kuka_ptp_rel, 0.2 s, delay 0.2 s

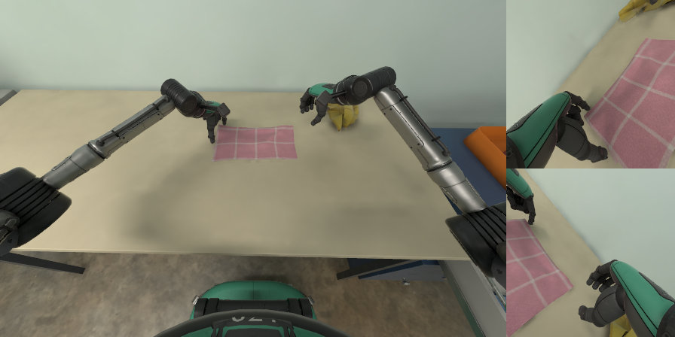R joints 48 36 -32 93 46 -62 5, 635 -178 869, 15 7 -99, 90 40 17, 40, tips 15 19 125, 21 74 125, 4 74 125, -13 75 121, -28 76 110. L joints 61 34 -57 85 44 -60 24, 629 120 810, 2 0 -100, -94 34 -1, 53, tips 16 -2 125, 15 -95 126, 6 -44 74, -10 -40 66, -22 -39 60. Torso joints 215. Base. Head 0 45. Camera 148 0 1254, 58 0 -81, 0 -100 0

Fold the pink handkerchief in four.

R: PTP_REL {A1 -0.03, A2 0.03, A3 0.02, A4 0.05, A5 0.00, A6 0.00, A7 0.02}
R: GRIP(39.6)
L: PTP_REL {A1 -0.31, A2 0.49, A3 0.09, A4 0.88, A5 -0.12, A6 -0.17, A7 0.33}
L: GRIP(15.0)
L: SET_thumb({thumb_x 1.1, thumb_y -22.9, thumb_z -2.9})
L: SET_index({index_x 2.0, index_y 22.4, index_z -3.1})
L: SET_middle({middle_x 0.0, middle_y -0.4, middle_z -3.1})
L: SET_ring({ring_x 0.1, ring_y 0.2, ring_z -2.7})
L: SET_little({little_x 0.6, little_y -0.7, little_z -1.9})
